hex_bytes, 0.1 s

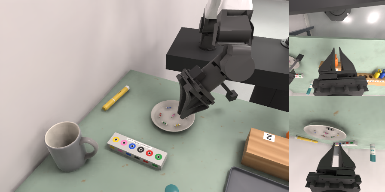R 91 441 430, -74 64 -22, 30 2 -95, 14. L 418 378 475, -1 100 0, 94 1 -33, 14. Camera 489, -2 66 75, 100 3 0

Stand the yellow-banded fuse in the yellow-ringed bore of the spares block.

805809808807800806CFA800800800800800800D14
